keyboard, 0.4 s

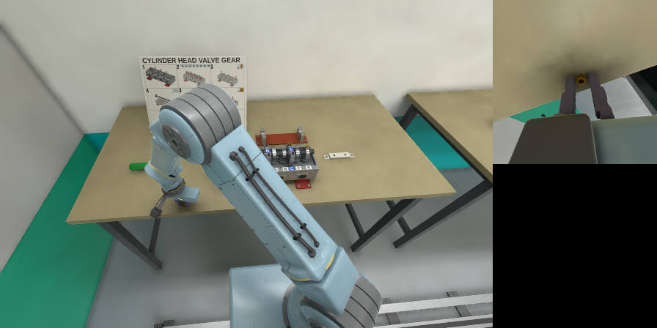R -230 657 377, 1 100 0, 98 -1 -20, 20. Base. Camera 673, 0 76 64, 100 0 0

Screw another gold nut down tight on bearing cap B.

> d2 f2 x13
